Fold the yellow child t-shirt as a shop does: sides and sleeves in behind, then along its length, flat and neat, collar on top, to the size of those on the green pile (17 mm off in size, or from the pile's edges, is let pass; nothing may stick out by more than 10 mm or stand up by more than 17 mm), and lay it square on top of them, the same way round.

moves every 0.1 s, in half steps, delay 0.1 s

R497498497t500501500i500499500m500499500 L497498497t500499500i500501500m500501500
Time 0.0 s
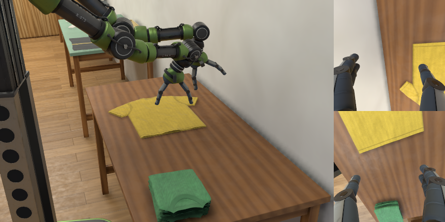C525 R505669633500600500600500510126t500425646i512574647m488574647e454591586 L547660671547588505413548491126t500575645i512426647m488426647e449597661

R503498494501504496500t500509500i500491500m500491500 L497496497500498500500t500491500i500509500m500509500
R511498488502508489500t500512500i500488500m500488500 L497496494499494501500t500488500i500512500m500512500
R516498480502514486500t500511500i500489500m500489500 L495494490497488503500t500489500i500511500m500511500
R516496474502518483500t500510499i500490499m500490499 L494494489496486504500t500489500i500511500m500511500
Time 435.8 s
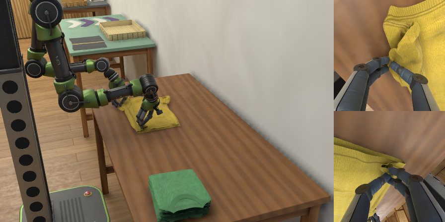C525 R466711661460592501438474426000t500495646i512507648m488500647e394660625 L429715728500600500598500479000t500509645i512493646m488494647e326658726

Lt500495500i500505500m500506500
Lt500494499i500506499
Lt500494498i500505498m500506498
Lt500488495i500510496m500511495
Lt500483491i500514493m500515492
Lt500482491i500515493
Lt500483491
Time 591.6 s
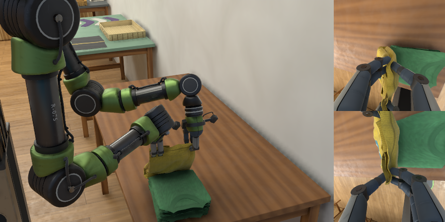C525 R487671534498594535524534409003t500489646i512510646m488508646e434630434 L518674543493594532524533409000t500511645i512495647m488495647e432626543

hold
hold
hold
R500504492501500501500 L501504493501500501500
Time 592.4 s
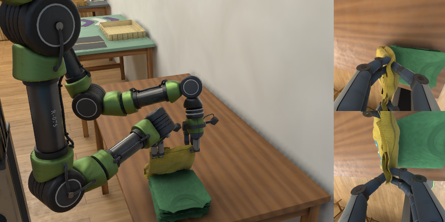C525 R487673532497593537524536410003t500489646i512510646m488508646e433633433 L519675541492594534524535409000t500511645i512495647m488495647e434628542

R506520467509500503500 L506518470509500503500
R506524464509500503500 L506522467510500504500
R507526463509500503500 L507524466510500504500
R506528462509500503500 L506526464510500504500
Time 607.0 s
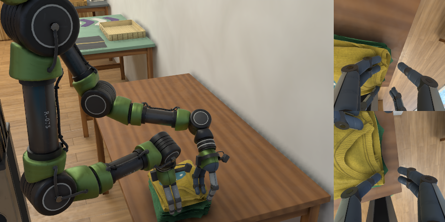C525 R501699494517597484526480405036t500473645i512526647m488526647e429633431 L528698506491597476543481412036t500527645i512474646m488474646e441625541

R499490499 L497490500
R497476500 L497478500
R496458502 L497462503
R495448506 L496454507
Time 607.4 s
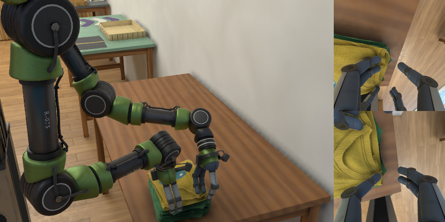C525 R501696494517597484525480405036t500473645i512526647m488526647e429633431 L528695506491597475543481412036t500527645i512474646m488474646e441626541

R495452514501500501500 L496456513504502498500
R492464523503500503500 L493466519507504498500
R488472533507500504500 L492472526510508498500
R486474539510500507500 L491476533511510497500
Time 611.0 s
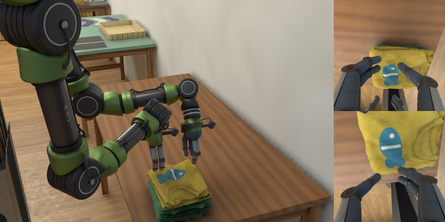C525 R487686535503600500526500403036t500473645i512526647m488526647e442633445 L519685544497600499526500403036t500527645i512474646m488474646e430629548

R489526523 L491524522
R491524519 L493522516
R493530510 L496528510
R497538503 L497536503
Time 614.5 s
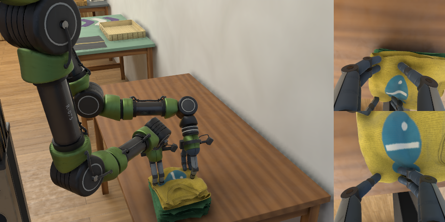C525 R486702536503600501526500403036t500473645i512526647m488526647e443633447 L518702544497600499526500403036t500527645i512474646m488474647e431629548

hold
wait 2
R499504499m500500501 L499504499t500502501
R499508499 L499508499
hold
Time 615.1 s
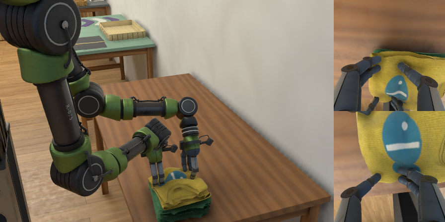C525 R486703536503600501526500403036t500473645i512526646m488526647e443633447 L518702544497600499526500403036t500527645i512474646m488474647e432629548

Lt500501500
Ri500501501m500500499
hold
Lm500500499
Rt500500501
R499498499 L497498500500498500500
R499490499 L497490500
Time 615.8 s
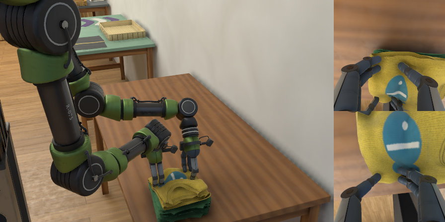C525 R486703536503600501526500403036t500473645i512526647m488526646e443633447 L518703544497600499526500403036t500527646i512474646m488474646e432629548

R498480496 L497480500
R498470496 L499468499
R499460499m500500501 L499458499
R499450499t500500499i500501500 L499450499t500500501
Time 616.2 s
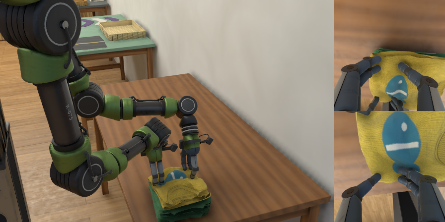C525 R486700536503600501526500403036t500473646i512526647m488526646e443633446 L518700545497600499526500404037t500528646i512474646m488474646e431629548

R499446499501500499500i500500499 L499448499t500499500m500500501
R500450497 L497452497500500503500
R500452494500500497500 L496454496499500504500
R503450491500500497500 L496452496497500506500
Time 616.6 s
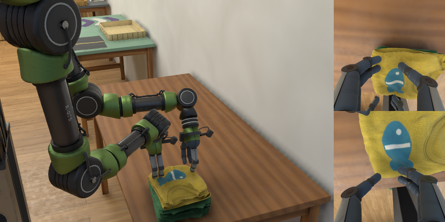C525 R486692536503600501526501403036t500473645i512526646m488526647e442633445 L518692544496600499526500404036t500527646i512474646m488474647e430629548

R505448486501500496500 L494450497497500506500
R508450483 L491450497497500509500
R511456480 L487456499
R511464480500500497500 L487462499499500507500
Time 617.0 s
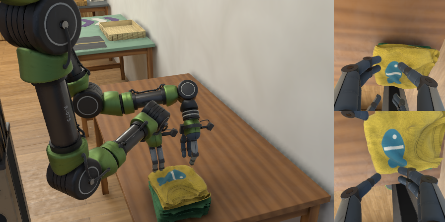C525 R487685534505600502526501403036t500473645i512526646m488526647e442633444 L517685544493600497526499404036t500527646i512474646m488474647e431629548

R508474483 L487472499
R504484490
hold
hold
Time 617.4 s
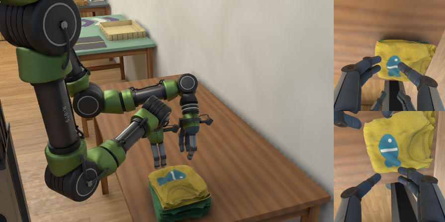C525 R489680532506600502526500403036t500473645i512526646m488526647e441633443 L515680544490599497527500404036t500527646i512474646m488474647e431629548

hold
R504508501501500499500 L504508490
R511520502501500496500 L509520478499500501500
R519532504503500494500 L517532464
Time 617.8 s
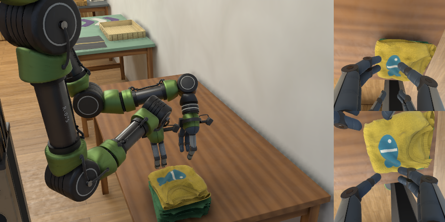C525 R489681532507600502526500403036t500473645i512526646m488526647e441633443 L515681543490599497526500404036t500527646i512474646m488474647e431629548

R524538506501500493500 L521540457
R526544508503500491500 L525544453
R526544508 L524544451499500501500
R521542506504500493500 L523540455
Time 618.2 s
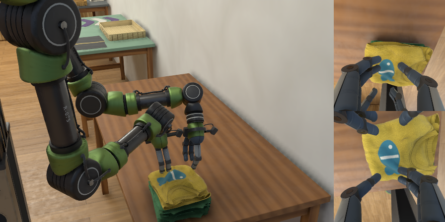C525 R494687533511599503526500403036t500473645i512526646m488526647e442633444 L519687537489599496526499404036t500527646i512474646m488474647e434628547

R520536505503500494500 L517534461
R511536502 L512534473
R507536498 L505534483
R503536494 L502536489
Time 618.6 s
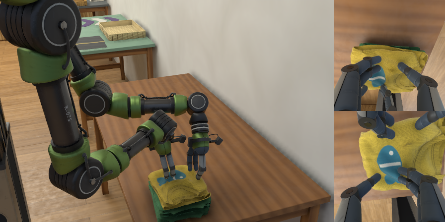C525 R497693534513599504526501403036t500473645i512526646m488526647e443633445 L522693531488599496526499404036t500527646i512474646m488474647e438627546

R501534493 L500534492
R500530492 L500530492
R500528492 L501526493
R500522492 L501522493
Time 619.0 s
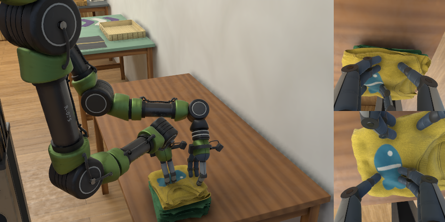C525 R497699533513599504526501403036t500473645i512526646m488526647e443633445 L523699530488599496526499404036t500527646i512474646m488474647e440626545

R500518494m500501499 L500518494
hold
Ri500500501 L499504499i500499501
R499488499 L500488500t500501500
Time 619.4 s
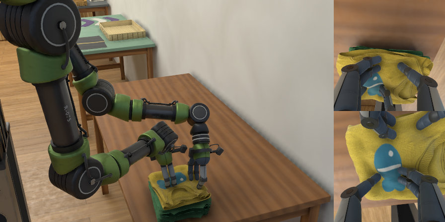C525 R498702532513599504526501403036t500473645i512526646m488525646e443633445 L523702529488599496526499404035t500527645i512475646m488474647e441626545

R499472499 L499472499
R499452499m500501501 L499454499
R497442492 L497444494
R490450464499500504500 L501450479501500496500
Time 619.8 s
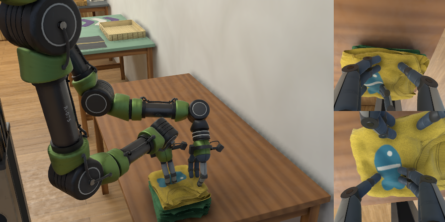C525 R498697532513599504526501403036t500473645i512526647m488526646e442633444 L523697529489599496527499404036t500527645i512474647m488474647e440626545

R484466433497500509500 L500466462503500494500
R477482407496500513500m500499500 L501482446504500490500
R477488402496500513500 L502488442504500490500
R482498426496500510500 L502498458
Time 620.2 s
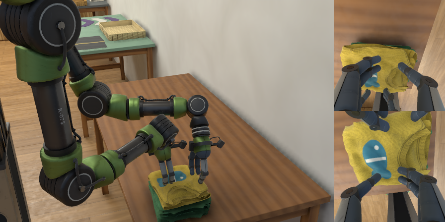C525 R495692522509600503526501403036t500473645i512526647m488526647e439633439 L524692523492600497526499404037t500527645i512474647m488474647e438627543

R489508459 L501508476501500496500
R495524485 L500520492
R500534494 L501528496
R501538493 L501532493
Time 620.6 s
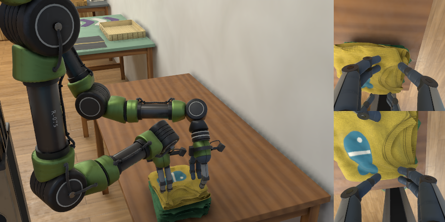C525 R494693514505600502526501403036t500473645i512526647m488526647e434633435 L524693519495600498526500404037t500527645i512474647m488474647e437627542

R501536490 L500532489
R500532489 L501530487
R500528489 L501526487
R500522492 L501520490
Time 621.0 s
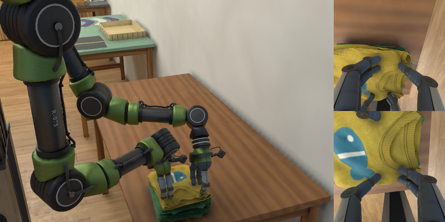C525 R494699513505600502526500403036t500473645i512526647m488526647e434633435 L525699517495600498526500404037t500527645i512473647m488474647e438627541

R500518494 L501518493
R500512497i500501500m500501500
R499506499 L499504499i500501499
R499492499i500502500 L499490499
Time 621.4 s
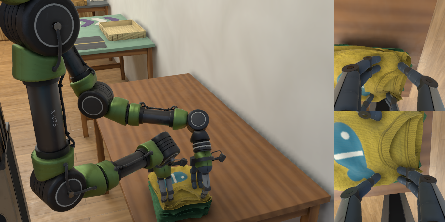C525 R494702512505600502526500403035t500473645i512525646m488525646e434633435 L525701516495600498526500404036t500527645i512473647m488474647e439626541

R497476497 L499474499
R498456496 L499456499m500500499
R500440497i500502500m500502500 L497444497
R500440500501500499500i500501500m500501500 L496446499
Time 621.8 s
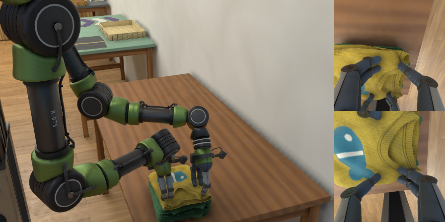C525 R494698512505600502526500403036t500473645i512526646m488526646e434633435 L525697516495600498526499404036t500527645i512474646m488474646e439627541

R497450503 L494452497
R497456506501500496500i500499500 L493456499
R499456507501500493500m500499500 L492456500m500500501
R500450508501500493500 L490452502499500501500
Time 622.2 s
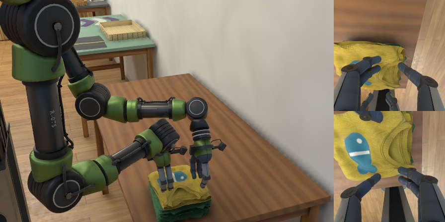C525 R494689512507600503526501403037t500473645i512526646m488527646e433633434 L524689516495600498526499404036t500527645i512474646m488474646e437627541

R500448508501500493500 L490450502
R499448510501500493500 L489448500
R497450509503500494500 L489450500500500503500
R499456507503500494500 L490456499
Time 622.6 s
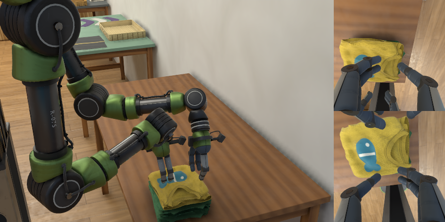C525 R495681514511599503526500403036t500473645i512526646m488526646e433633433 L523681516494600497527499404036t500527645i512474646m488474647e435628541

R500464506503500494500 L493462499
R499476504
L497486500
hold
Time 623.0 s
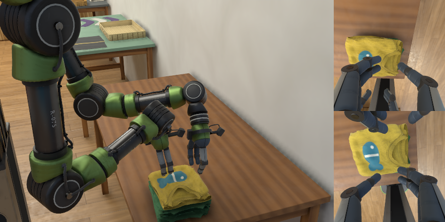C525 R495676515513599505526501403036t500473645i512526646m488526646e433633433 L522676516494600498526499404036t500527645i512474646m488474647e435628541

hold
hold
R500494497 L496494507
R501488493 L492488514
R504482490 L488482524500500497500
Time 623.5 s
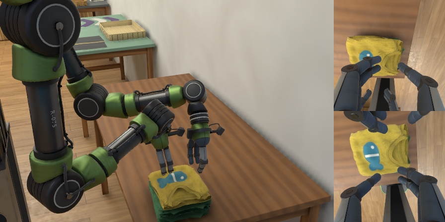C525 R495675515513599505526501403036t500473645i512526646m488526646e433633433 L522675516493600498526499404036t500527645i512474646m488474647e435628541

R505478489499500501500 L487476529501500496500
R508474486 L484474534
R508470486 L481470537501500496500
R509468484 L480470539501500496500
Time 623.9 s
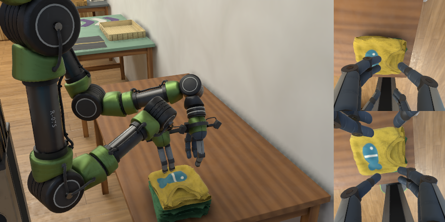C525 R496672513513599504526501403036t500473645i512526646m488526646e433633434 L520671521495600498526499404036t500527645i512474646m488474647e433629542

R509466481499500501500 L479466543503500494500
R509466481 L479466543
R509464481 L479464546501502496500
R509466481500500503500 L479464546501502496500
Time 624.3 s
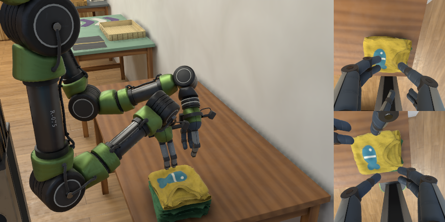C525 R498666510512599504526501403036t500473645i512526646m488526646e434633435 L517666529498600499526499404036t500527645i512474646m488474647e429630544

R509464481 L480464544503500494500
R509466481 L479466543
R509468481499500501500 L480468542503500497500
R508470483 L483472539503500497500
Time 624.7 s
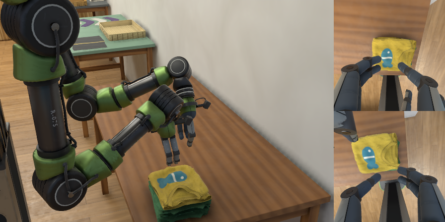C525 R500661507511599504526501403036t500473645i512526646m488526646e435633436 L514661535501600500526500403036t500527645i512474646m488474647e427630545

R507474484 L484474534503500497500
R505476489499500501500 L487476529501500496500
R504480490 L488480524
R501486493 L491486516
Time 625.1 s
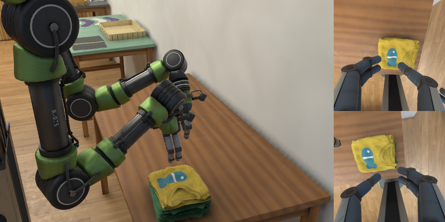C525 R501657505510599503526501403036t500473645i512526646m488526646e436633437 L512657541503600501526500403036t500527645i512474646m488474647e426631546

hold
hold
L497498500
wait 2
R501512501 L501512499
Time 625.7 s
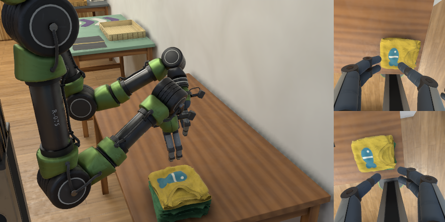C525 R502655504510599503526500403036t500473645i512526646m488526646e437633438 L511655543503600501526500403036t500527645i512474646m488474647e425631547

R506528505 L506528497500500503500
R509546508 L510544495499500504500
R510556510 L514556494499500507500
R512566511501500499500 L517564494
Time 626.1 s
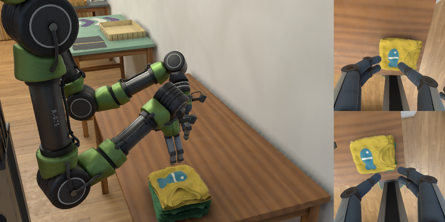C525 R503660505510599503526500403036t500473645i512526646m488526646e437633438 L512660542501600500526500403036t500527645i512474646m488474647e425631547

R512572511 L517572494499500507500
R513578512 L518576492499500507500
R512580514 L518578492497500509500
R513580515500500497500 L518580492
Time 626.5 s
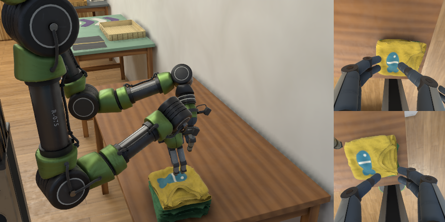C525 R505672507510599503526501403036t500473645i512526646m488526646e436633437 L515672541497600500526500403036t500527645i512474646m488474647e428630547

R515578514 L518578492497500506500
R515572514 L518572492497500506500
R512566511501500499500 L515566492497500506500
R510558510 L514558494497500506500
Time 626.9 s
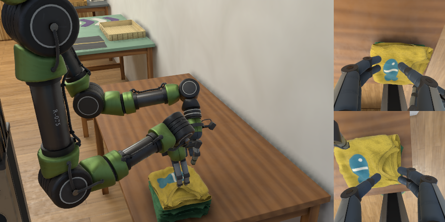C525 R508685510511599503526500403036t500473645i512526646m488526646e437633438 L519685540493600498526500403036t500527645i512474646m488474647e432629547

R509550508 L510550495499500504500
R506546505501500499500 L506546497
R500544503 L503544497
R499540499 L500542497
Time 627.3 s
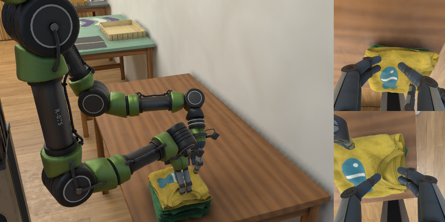C525 R509694511511599504526501403036t500473645i512526646m488526646e439633439 L521694539490599497526500403036t500527645i512474646m488474647e436627548

R497536497 L499536499
R498530496 L499530499
R500526497 L499526499
R499522499 L499522499
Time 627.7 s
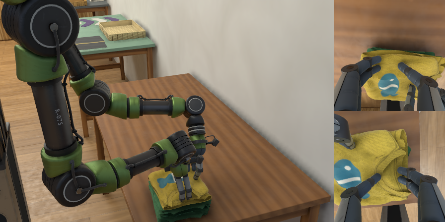C525 R509699511511599504526501403036t500473645i512526646m488526646e439633439 L521699539490599497526500403036t500527645i512474646m488474647e437627548

R499518499 L499518499
hold
R499506499 L499502499
R499492499 L499488499
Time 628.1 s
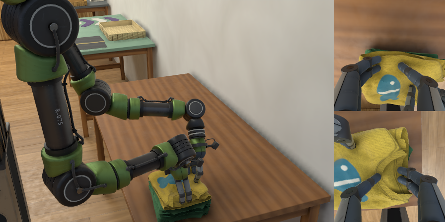C525 R509702511511599504526501403036t500473645i512526646m488525646e440633440 L521702539490599497526500403036t500527645i512474646m488474647e438627548

R499472499m500501500 L499472499
R499452499m500501501 L499452499
R498440496 L497438497
R497444492 L489442498501500499500
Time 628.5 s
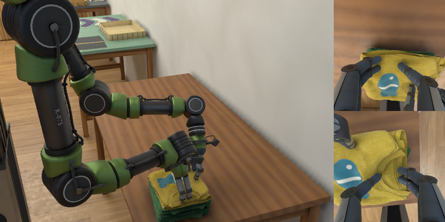C525 R509697511512599504526501403036t500473645i512526646m488526647e439633439 L521698539490600497526500403036t500527645i512474646m488474647e437627548

R495458487 L477456498501500496500
R494470483m500499499 L457474496503500494500
R492474479 L440484490503500491500
R492472476 L427496484504500490500
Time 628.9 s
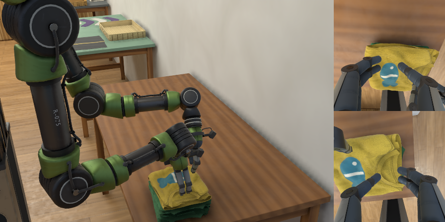C525 R509691508512599504526501403036t500473645i512526646m488526647e438633438 L517691539493600498526500403036t500527645i512474646m488474647e432629547

R492470473499500501500 L424504481502500489500
R491468472 L434510479504500490500
R492466471 L451516482
R491464472 L471526487501500496500
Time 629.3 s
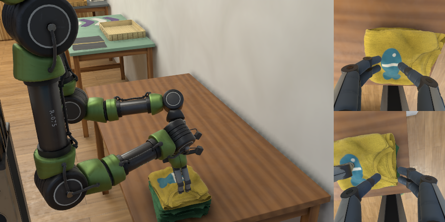C525 R508685504511599504526501403036t500473645i512526646m488525646e435633436 L505692535499600500526501403036t500527645i512474646m488474647e415633545

R493464472 L487536493
R492464473500500503500 L496538496
R491464475 L498536496
R491462478 L498530496
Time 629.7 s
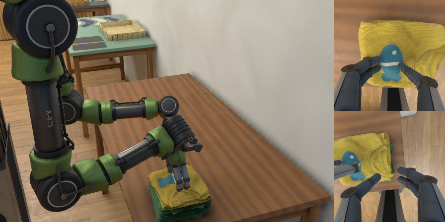C525 R507679499510599504526501403036t500473645i512526646m488525646e432633435 L504698534500600500526500403036t500527645i512474646m488474647e414633544

R491462480 L498526496
R492464485 L498522496
R493466487 L500518497
R494468489 L499512499i500500501
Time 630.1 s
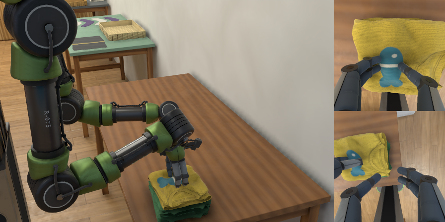C525 R506674497510599504526501403036t500473645i512526646m488525646e431633435 L504701534500600500526500403036t500527645i512474646m488474647e414633544

R495470490 L499504499
R497472492 L499490499i500499501
R496476493 L499474499
R497478494 L499452499m500500499
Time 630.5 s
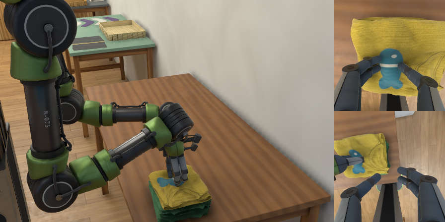C525 R505669495510599504526501403036t500473645i512526646m488525646e431633435 L504701534500600500526500403036t500527645i512474647m488474647e414633544

R496482496 L499440499
R497486497 L499450499
hold
L497488500m500500501
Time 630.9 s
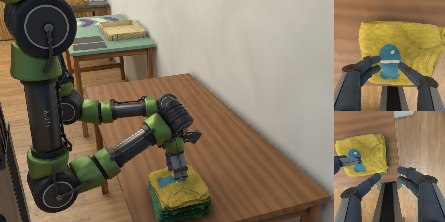C525 R505667495510599504526501403036t500473645i512526646m488525646e431633435 L504693534500600500526500403036t500527645i512474647m488474646e413633544

hold
hold
hold
R496496502 L501488501
R495492506 L503474506
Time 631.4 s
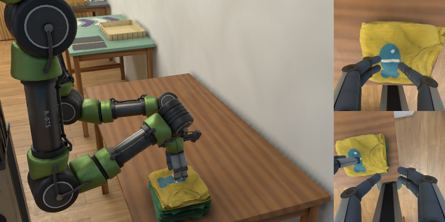C525 R505667495510599504526501403036t500473645i512526646m488525646e431633435 L504692534500600500526500403036t500527645i512474647m488474647e413633544

R495486509 L506460508501500499500
R495484511 L507452513
R493482513 L509444514
R493480516 L510438515500500497500
